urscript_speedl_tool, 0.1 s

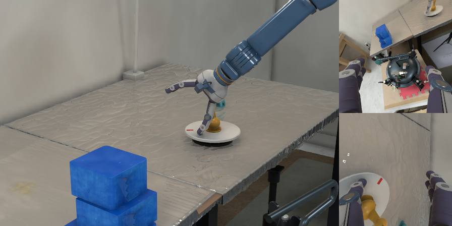R 50 525 1503, -61 72 33, -56 -69 46, 126, tips 0 -73 146, 12 74 147, -12 75 147. L 377 322 828, -71 60 37, 67 43 61, 126, tips 0 75 145, 12 -74 147, -12 -74 147. Camera 621, 0 34 94, 100 0 0

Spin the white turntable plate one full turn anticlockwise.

speedl(in_tool([-0.005, -0.032, -0.035, 0.00, 0.00, 0.00]), a=5) # right
rq_move(0) # right
set_thumb([0.000, 0.000, 0.000]) # right
set_index([0.000, 0.000, 0.000]) # right
set_middle([0.000, 0.000, 0.000]) # right
speedl(in_tool([0.000, 0.000, 0.000, 0.00, 0.00, 0.00]), a=5) # left
rq_move(0) # left
set_thumb([0.000, 0.000, 0.000]) # left
set_index([0.000, 0.000, 0.000]) # left
set_middle([0.000, 0.000, 0.000]) # left
